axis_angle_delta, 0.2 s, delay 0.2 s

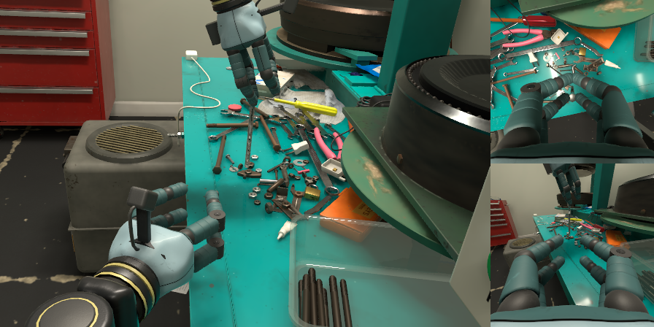R 310 136 91, 45 89 0, 89 -45 0, 23, tips 19 -20 131, 19 20 131, -19 20 131, -19 -20 131. L 424 351 164, 38 -8 -92, -23 -97 -1, 0, tips 19 5 127, 19 -5 126, -19 -11 130, -19 12 130. Camera 293 -324 398, 14 87 -47, 99 -13 6

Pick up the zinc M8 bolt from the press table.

right position: 0.2 0.2 -0.4; gripper: 2.4; thumb: 0.0 0.0 0.0; index: 0.0 0.0 0.0; middle: 0.0 0.0 0.0; ring: 0.0 0.0 0.0
left position: -2.8 -7.0 0.0; rotation: -0.14 -0.17 -0.98 27.6; thumb: 0.0 -0.5 -0.3; index: 0.0 0.9 -0.5; middle: 0.0 1.8 -0.9; ring: 0.0 -1.8 -0.9
